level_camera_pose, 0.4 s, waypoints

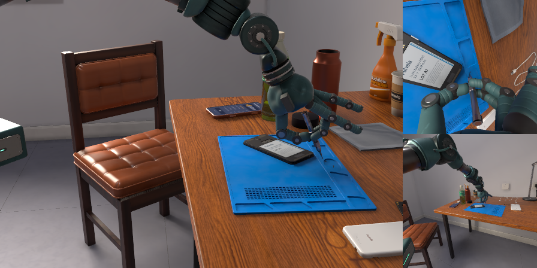R 228 352 857, 49 87 -4, 85 -49 -22, 0, tips 0 -10 127, 35 104 128, 12 6 130, -12 6 130, -35 90 140. Camera 404, 0 37 93, 100 1 0
R557588464549587496585451478000t500500500i500500500m500500500r500500500l500500500

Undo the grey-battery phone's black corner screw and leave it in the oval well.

R556586465549587496585452478000t500503498m500497499r500497498l500502499
